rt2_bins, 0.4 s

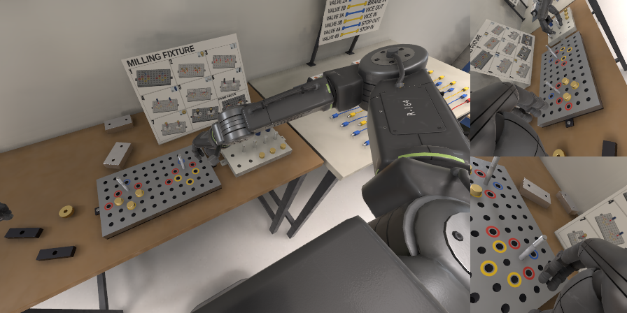R 485 -121 102, 1 0 -100, 87 49 1, 29, tips 13 19 104, 20 60 106, 5 60 105, -9 34 54, -18 33 48. L 429 338 209, 0 0 -100, -42 91 0, 81, tips 13 10 103, 18 -89 104, 3 -90 105, -11 -90 102, -24 -88 86. Base. Camera 120 -33 583, 55 -28 -79, -45 -89 0

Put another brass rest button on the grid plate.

0 120 45 118 127 128 163 165 128 128 128 128 128 128 128 128 128 128 128 128 128 128 129 128 128 128 128 128 128 0 128 128 128 128 128 128 128 128 128 128 128 128 128 128 128 128 128 128
